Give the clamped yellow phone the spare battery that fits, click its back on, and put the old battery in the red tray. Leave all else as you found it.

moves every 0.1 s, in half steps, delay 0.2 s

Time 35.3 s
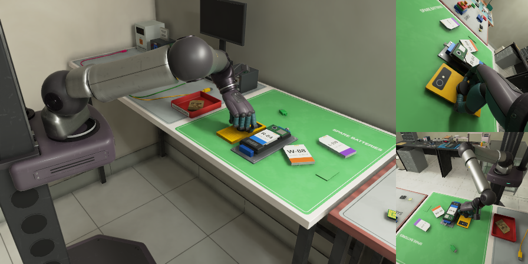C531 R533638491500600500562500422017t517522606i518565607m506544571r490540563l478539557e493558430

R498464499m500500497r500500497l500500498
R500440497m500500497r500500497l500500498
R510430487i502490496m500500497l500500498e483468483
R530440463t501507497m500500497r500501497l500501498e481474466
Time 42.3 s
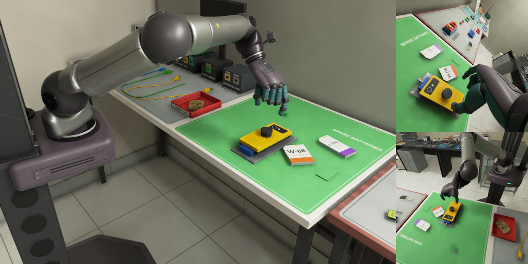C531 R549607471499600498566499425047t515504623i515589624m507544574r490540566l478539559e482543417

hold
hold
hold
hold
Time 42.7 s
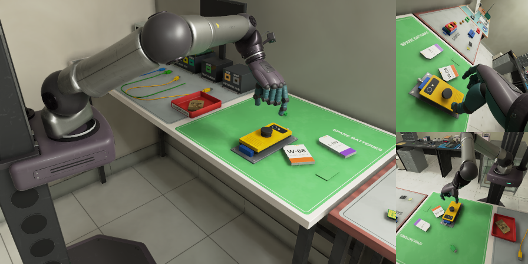C531 R549607471499600498566499425047t515504623i515589624m507544574r490540566l478539559e482543417

done
